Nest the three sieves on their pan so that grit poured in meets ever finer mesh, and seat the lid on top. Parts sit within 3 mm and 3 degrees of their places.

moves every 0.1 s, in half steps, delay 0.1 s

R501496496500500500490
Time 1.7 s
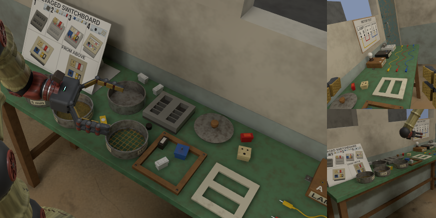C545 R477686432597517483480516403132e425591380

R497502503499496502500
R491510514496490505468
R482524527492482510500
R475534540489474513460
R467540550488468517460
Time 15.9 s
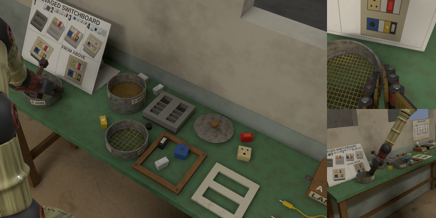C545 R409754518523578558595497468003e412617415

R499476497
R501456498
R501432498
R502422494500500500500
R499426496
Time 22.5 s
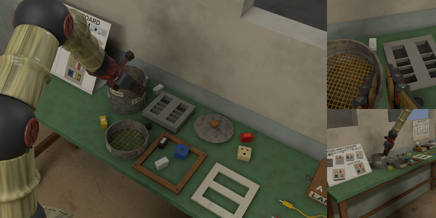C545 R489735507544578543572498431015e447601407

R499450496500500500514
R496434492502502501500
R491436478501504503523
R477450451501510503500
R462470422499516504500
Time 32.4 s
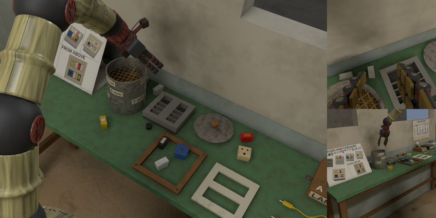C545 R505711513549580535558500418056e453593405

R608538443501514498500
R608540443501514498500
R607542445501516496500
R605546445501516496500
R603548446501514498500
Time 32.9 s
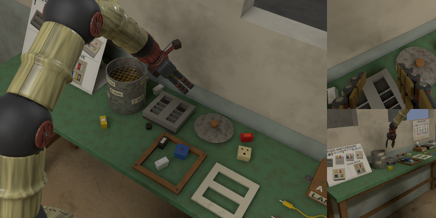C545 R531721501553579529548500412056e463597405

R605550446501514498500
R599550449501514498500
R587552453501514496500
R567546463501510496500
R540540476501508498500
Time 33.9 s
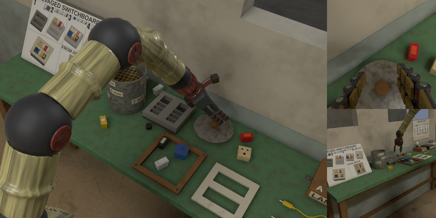C545 R562741485559578521534500406056e480612407

hold
hold
R498498499
hold
hold
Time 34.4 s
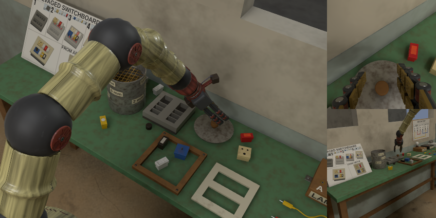C545 R562742485559578521534500406056e481613407

hold
R498520495501500498490
R498542495
R497556497
R498546499
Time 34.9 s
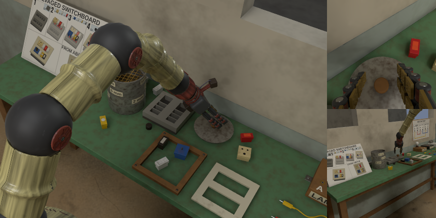C545 R561749485559578521533500406055e481618409

R497528497500500500460
R499506496500500500460
R501494496500500500460
hold
hold
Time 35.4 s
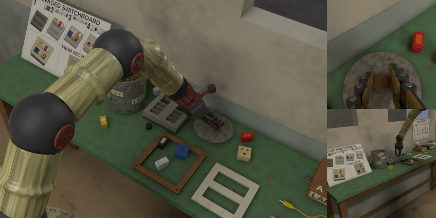C545 R561753485559578520533499406029e482621410

hold
hold
R499494497
R499478497
R499456497
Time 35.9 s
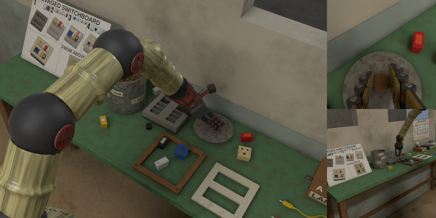C545 R561752485559578520533499406028e482620410

R501430496
R499420496
R499428496
R499448497
R501474498
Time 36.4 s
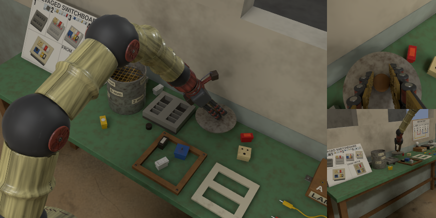C545 R561736485559578521533499406028e479609406

R501490498
hold
R499496496503500499500
hold
R499494496
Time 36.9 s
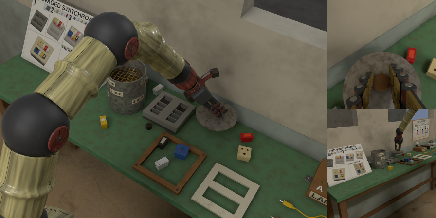C545 R561735485560578521533500406028e479608405

hold
hold
hold
R499494497
hold
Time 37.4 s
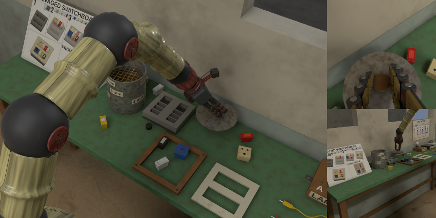C545 R561735485560578521533500406028e479608405

hold
hold
R482488504500498500500
R458476515500494500500
R428458527500488500500
R409446533500484500500
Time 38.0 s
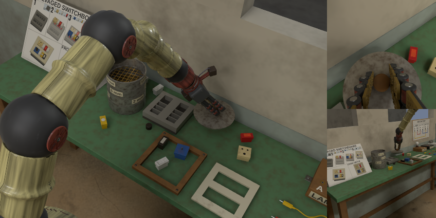C545 R556732488559577523536500407028e474605405

R402430537500482500500
R402420537497480501500
R402412537499480502500
R403412537499480502500
R401416538499480502500
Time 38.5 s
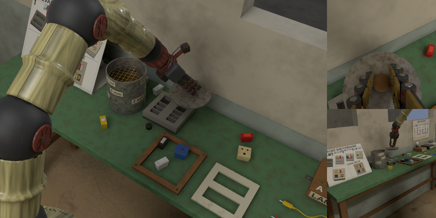C545 R533716497555578531549499413028e463594401

R396422539499478502500
R389440543499478502500
R384462545499480502500
R388494544499482502500
R398518542500482500500
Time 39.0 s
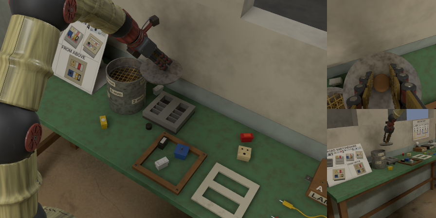C545 R503700509548578540565499424028e449585397

R423524530500486500500
R446514519500490500500
R474502508501494503500
hold
hold
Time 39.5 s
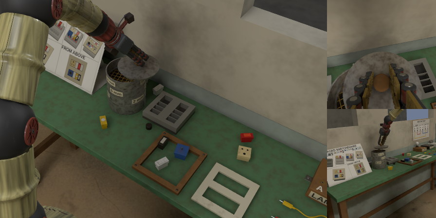C545 R488704515544579544572499430028e445587400

R501496496
hold
hold
hold
R499496496
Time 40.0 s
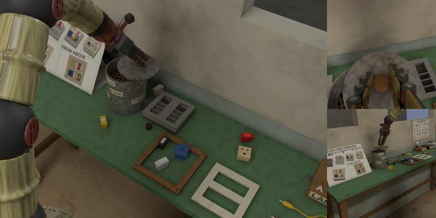C545 R488705515543579544572499430028e445587400

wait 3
R486498503
R471502509
R456506516
R451508518
R458506517501500498500
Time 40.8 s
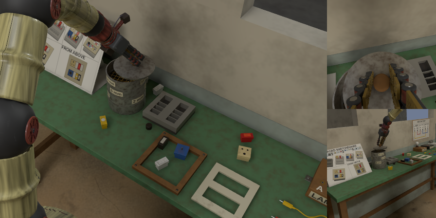C545 R482706518543579544572499430028e442589403

R469506510
R485512501
R495518496
R501518496
R501512498
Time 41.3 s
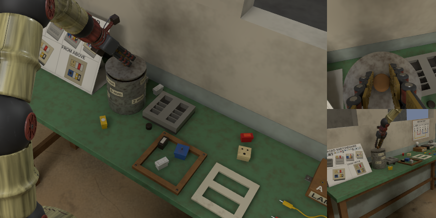C545 R477710520544578544572499430028e440592406

R499510497
R499510497
R499506497
hold
hold
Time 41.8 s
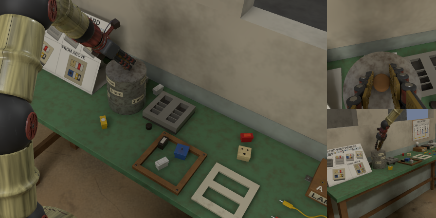C545 R477713521544578544572499430028e440593407

R500498494
R501498492500500500514
hold
hold
hold
hold
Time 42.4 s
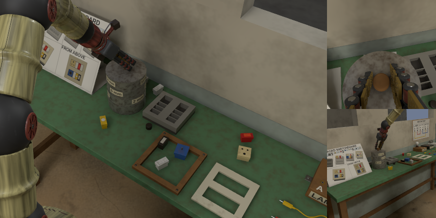C545 R477714520544578544572499430039e440593406

hold
R499492497500500500513
R499478497
R499460497500500500529
R495434492
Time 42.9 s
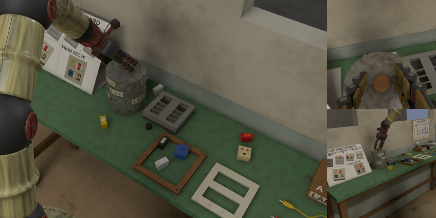C545 R477712520544578544572499430052e440592406

R488416485500500500525
R482410479
R478420473500500500512
R481440476
R486456484
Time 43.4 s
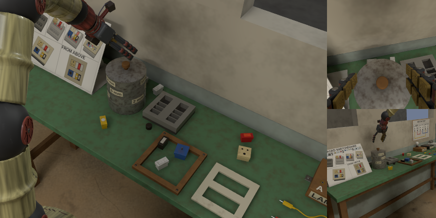C545 R473694517544578544572499431089e438583396

R495478492
hold
hold
R499496496
hold
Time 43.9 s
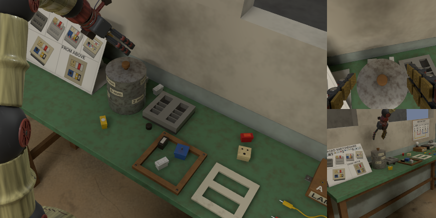C545 R472689515544578544572499430090e437580393

hold
hold
R499496496
hold
hold
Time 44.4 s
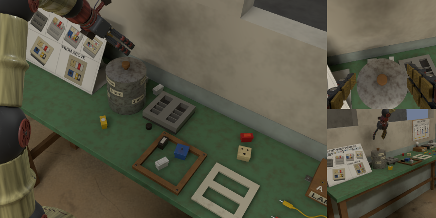C545 R471689515544578544572499430090e437580393

hold
R501496496
hold
hold
hold
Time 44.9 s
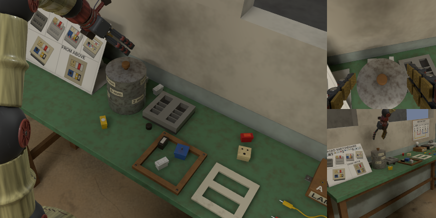C545 R471689515544578544572499430090e437580393

done
